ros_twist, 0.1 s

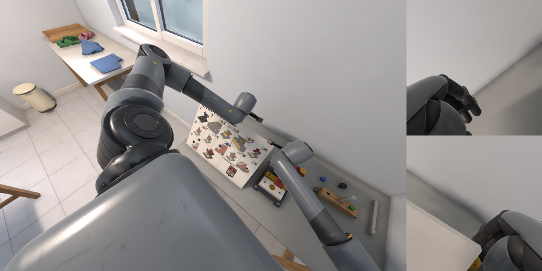R 584 38 931, 0 0 -100, 100 3 0, 21, tips 14 28 123, 25 66 124, 6 65 124, -13 40 61. L 576 322 976, -7 18 -98, -94 -34 1, 35, tips 16 -21 124, 26 -72 125, 6 -73 125, -13 -40 67. Base. Head 50 55. Camera 96 57 1534, 37 44 -82, 77 -64 0

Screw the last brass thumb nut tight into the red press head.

right_twist: {linear: {x: 0.003, y: -0.002, z: 0.001}, angular: {x: 0.00, y: 0.01, z: 1.71}}
right_gripper: {position: 0.022}
right_thumb: {thumb_x: -0.003, thumb_y: -0.012, thumb_z: 0.001}
right_index: {index_x: 0.000, index_y: 0.000, index_z: 0.000}
right_middle: {middle_x: 0.000, middle_y: 0.013, middle_z: 0.003}
right_ring: {ring_x: -0.001, ring_y: 0.000, ring_z: 0.011}
left_twist: {linear: {x: 0.000, y: 0.000, z: 0.000}, angular: {x: 0.00, y: 0.00, z: 0.00}}
left_gripper: {position: 0.034}
left_thumb: {thumb_x: 0.000, thumb_y: 0.000, thumb_z: 0.000}
left_index: {index_x: 0.000, index_y: 0.000, index_z: 0.000}
left_middle: {middle_x: 0.000, middle_y: 0.000, middle_z: 0.000}
left_ring: {ring_x: 0.000, ring_y: 0.000, ring_z: 0.000}
cmd_vel: {linear: {x: 0.000, y: 0.000}, angular: {z: 0.00}}
head: {pan: 0.00, tilt: 0.00}
